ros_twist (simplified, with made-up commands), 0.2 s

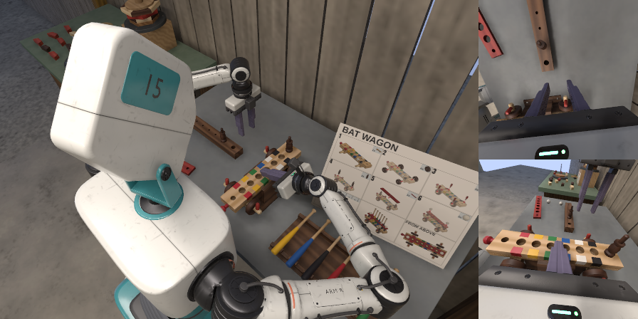R 448 63 121, 2 87 -49, 100 -2 0, 0. L 542 240 150, 1 -1 -100, 100 -1 1, 45. Base. Camera -34 -402 987, 41 50 -76, 71 -70 -9

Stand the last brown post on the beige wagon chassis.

right_twist: {linear: {x: 0.000, y: 0.000, z: 0.000}, angular: {x: 0.00, y: 0.00, z: 0.00}}
right_gripper: {position: 0.000}
left_twist: {linear: {x: -0.066, y: 0.215, z: -0.053}, angular: {x: 0.00, y: 0.00, z: 0.00}}
left_gripper: {position: 0.045}
cmd_vel: {linear: {x: 0.000, y: 0.000}, angular: {z: 0.00}}
